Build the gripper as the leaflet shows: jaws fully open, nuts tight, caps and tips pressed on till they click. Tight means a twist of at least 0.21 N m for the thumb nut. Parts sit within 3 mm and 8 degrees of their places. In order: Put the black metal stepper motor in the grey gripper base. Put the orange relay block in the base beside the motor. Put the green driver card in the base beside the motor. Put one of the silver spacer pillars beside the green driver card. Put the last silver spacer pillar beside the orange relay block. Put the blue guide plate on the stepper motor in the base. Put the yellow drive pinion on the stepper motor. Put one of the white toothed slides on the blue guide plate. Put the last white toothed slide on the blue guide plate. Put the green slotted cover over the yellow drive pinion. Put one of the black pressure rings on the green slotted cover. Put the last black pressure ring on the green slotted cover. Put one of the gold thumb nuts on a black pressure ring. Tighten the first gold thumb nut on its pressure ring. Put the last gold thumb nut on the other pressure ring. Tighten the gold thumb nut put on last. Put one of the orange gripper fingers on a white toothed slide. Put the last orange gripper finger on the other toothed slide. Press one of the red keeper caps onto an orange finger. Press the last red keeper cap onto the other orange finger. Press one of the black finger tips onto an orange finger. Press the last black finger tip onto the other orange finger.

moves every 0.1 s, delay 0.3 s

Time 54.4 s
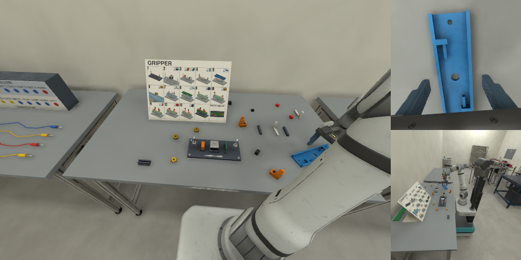C547 R632627334499600501471499596078e569521285

R500503500
hold
R500500500500500500466
hold
hold
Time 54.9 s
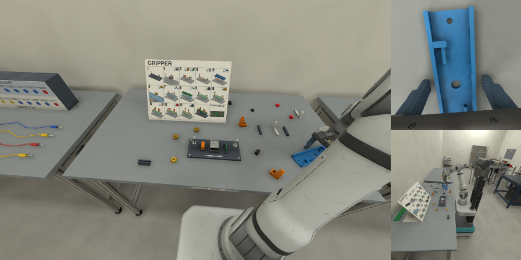C547 R633631334499600501471499596078e571522286

hold
hold
hold
hold
hold
R500498500
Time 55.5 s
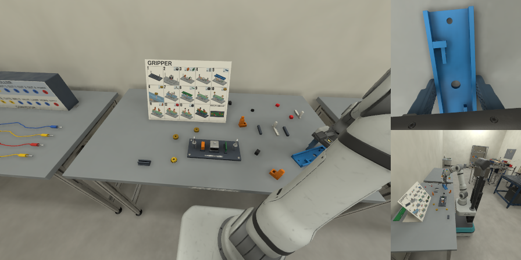C547 R633631334499600501471499596056e571522286

R499489500
R495479500
R486472501500501500500
R475471502500503500500
R463474502500504500500
R454480503500504501500
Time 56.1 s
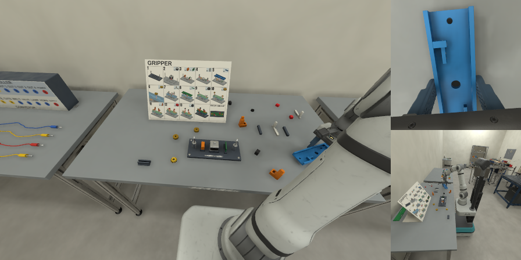C547 R630624335499600501471499596055e567520283

R450484504500504501500
R449487504500505501500
R448487503500505501500
R448487503500505500500
R448487504500506500500
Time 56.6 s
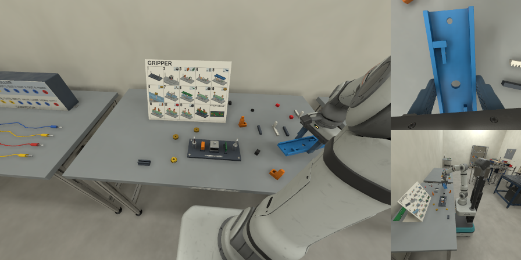C547 R606614337500600501479499598055e551516273

R448487504500506501500
R448488504500506501500
R448488504500506501500
R448487504500505501500
R448487504500505501500
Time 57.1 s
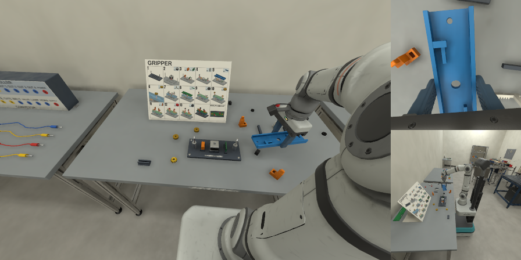C547 R579607339500600501489499599055e541515260

R448487504500506501500
R448487504500506501500
R448487505500505501500
R448488504500505501500
R450492504500504501500
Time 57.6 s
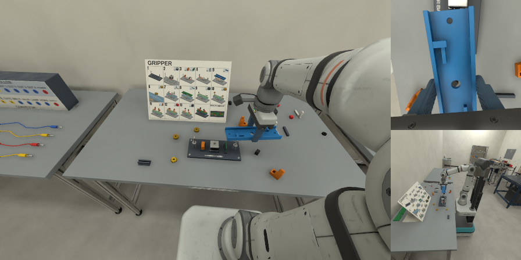C547 R551600341500600500500500600055e541515252

R453498504500504501500
R463509504500503501500
R474519503500503501500
R486522502
R495519501
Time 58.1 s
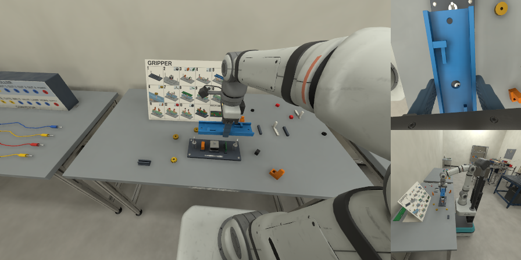C547 R527598343500600500507500600055e544515254

R499511500
hold
hold
hold
R500503500
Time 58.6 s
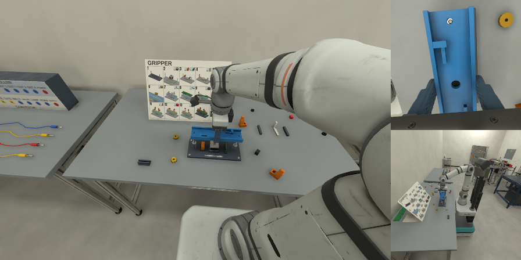C547 R523606343499600500509500600055e543515258

R500506500
R500506500
R500504500
R500502500
R500503500
R500509500
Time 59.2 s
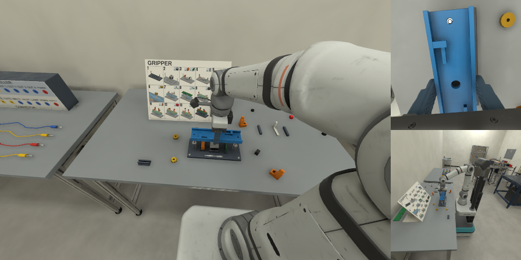C547 R523609343499600500509500600055e543515259

R500514500
R500511500
hold
hold
hold
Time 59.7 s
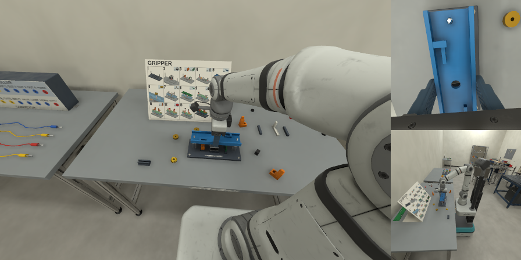C547 R523613343499600500509500600055e543515261

R500510500
R500519500
R500517500
R500508500
hold
hold
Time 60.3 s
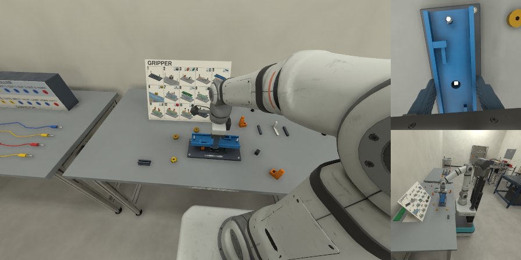C547 R523619343499600500509500600055e542515264

R500500500500499500510
R500500500500499500508
hold
hold
R500498500
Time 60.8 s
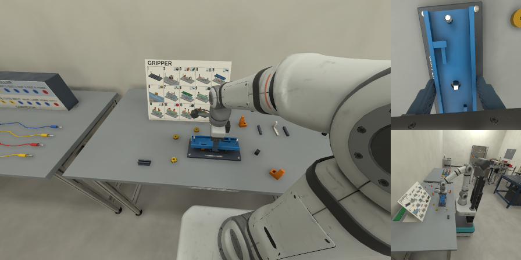C547 R523620343499600500508500600066e542515264

R499489499
R497478499500501500486
R490471496
R480469493
R467476490500501500500
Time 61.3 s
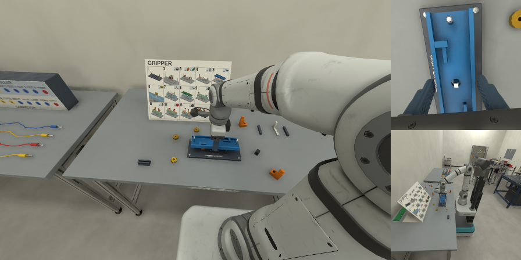C547 R523615343499600500509500600055e542515262

R458486488500502500500
R453496486500502501500
R452500485499502501500
R452503485499502501500
R453507486500502500500
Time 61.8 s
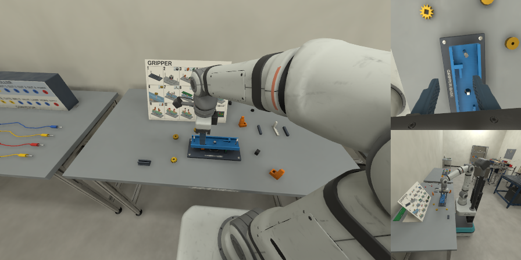C547 R505605338499600501511499599049e544515259

R459517487500502500500
R467526490500502501500
R479532494
R489532497499501501500
R496528499
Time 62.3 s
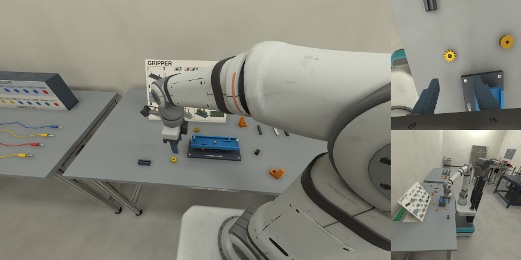C547 R483611331500600501515500599049e539515267

R499522500
R500512500
R500504500
hold
hold
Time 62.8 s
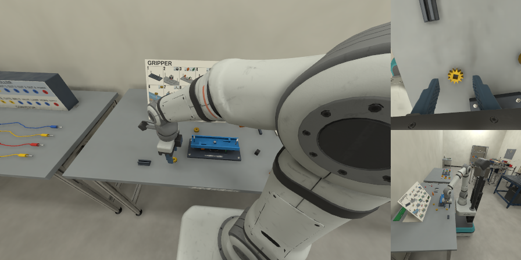C547 R480624330499600500516501599049e533516272

R501506499501501500500
R501513499
R501515499
R500514500
R500510500
R500507500500500500466
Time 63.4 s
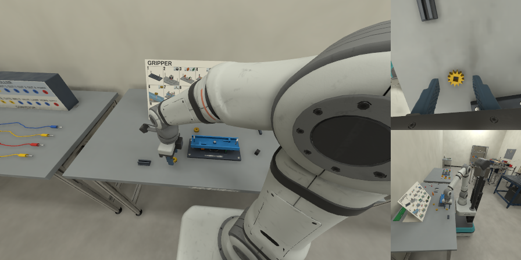C547 R480628330499600500517500599049e532516274

hold
hold
hold
hold
hold
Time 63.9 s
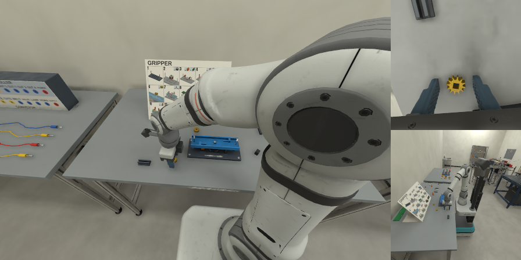C547 R480631330499600501517500599043e531516275

hold
hold
R500499500
R501490500
R502480499500501500500
R508471499500505500500
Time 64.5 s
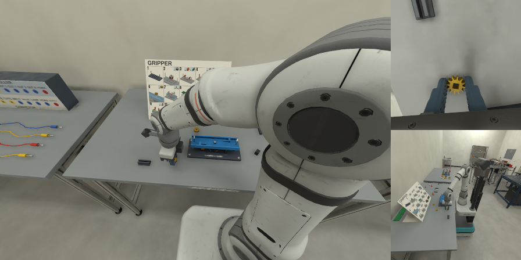C547 R480631330499600501517500599026e531516275

R516467498500511500500
R529469497500520500500
R540475496500528500500
R545482498499533500500
R546487503499534499500
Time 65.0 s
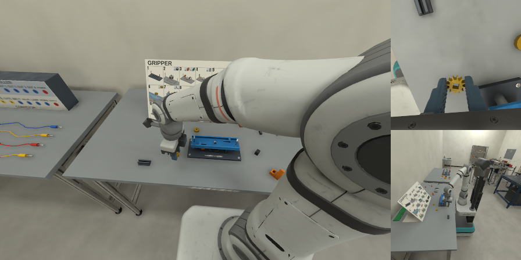C547 R487617329499600501533500594026e540515265

R544490512500534499500
R541491520500534499500
R536492527500533499500
R531493531500531499500
R526499530500526499500
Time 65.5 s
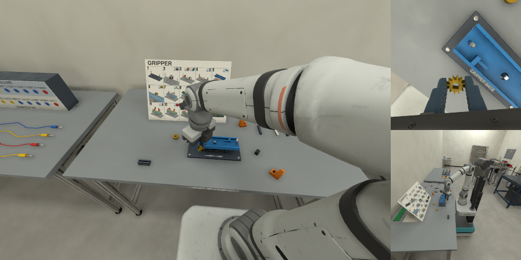C547 R510610333498600500581501558026e546515254

R521506525500520500500
R513513516500513500500
R506515508500507499500
R502511503
hold
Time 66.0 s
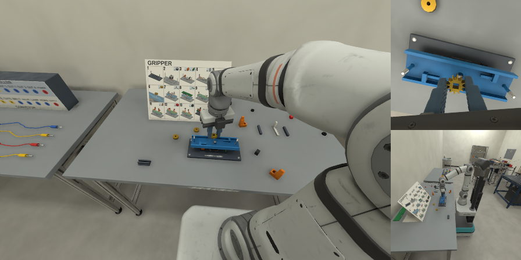C547 R523611346499600500598501519026e542515263

hold
hold
R500501497
R501502494
R501503493501500501500
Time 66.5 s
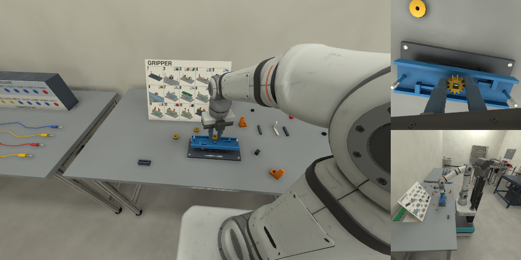C547 R523614346500600500598500517026e542515265

R501503494
R500503496
R500503498
R500503500
R500503500
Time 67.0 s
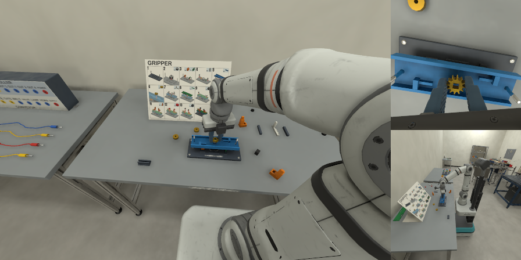C547 R524615344499600501598501517026e543515262

R500504500
R500504500
R500504500
R500504500
hold
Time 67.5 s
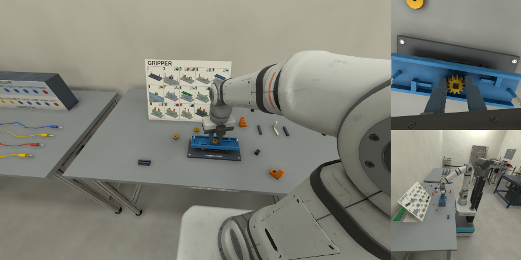C547 R524617344499600501598501517026e542515263

hold
hold
R500500500500500500510
R500500500500500500509
hold
hold
